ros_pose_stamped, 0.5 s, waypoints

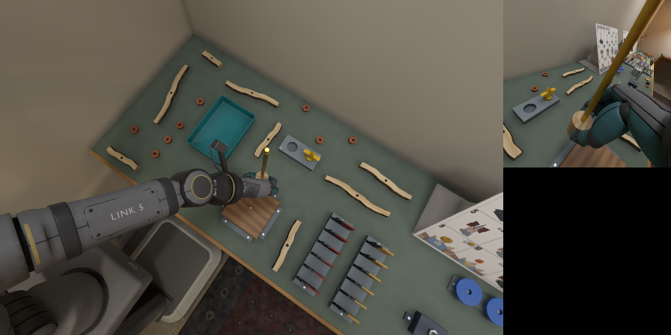R 542 -195 171, 42 10 -90, 24 -97 0, 26, tips 13 18 105, 19 57 105, 3 57 105. Base. Camera 441 -232 729, 19 13 -97, 57 -82 0
pose: {position: {x: 0.5420, y: -0.1955, z: 0.1712}, orientation: {x: -0.968, y: -0.116, z: -0.219, w: 0.026}}
gripper: {position: 0.0262}
thumb: {thumb_x: 0.0126, thumb_y: 0.0182, thumb_z: 0.1045}
index: {index_x: 0.0186, index_y: 0.0570, index_z: 0.1054}
middle: {middle_x: 0.0032, middle_y: 0.0571, middle_z: 0.1052}
base: {forward: 0.0000, left: 0.0000, turn_left: 0.000}

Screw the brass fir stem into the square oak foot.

pose: {position: {x: 0.5432, y: -0.1962, z: 0.1699}, orientation: {x: -0.969, y: -0.114, z: -0.217, w: 0.026}}
gripper: {position: 0.0115}
thumb: {thumb_x: 0.0146, thumb_y: 0.0380, thumb_z: 0.0995}
index: {index_x: 0.0175, index_y: 0.0435, index_z: 0.1015}
middle: {middle_x: 0.0035, middle_y: 0.0513, middle_z: 0.1033}
base: {forward: -0.0190, left: 0.0191, turn_left: 0.000}
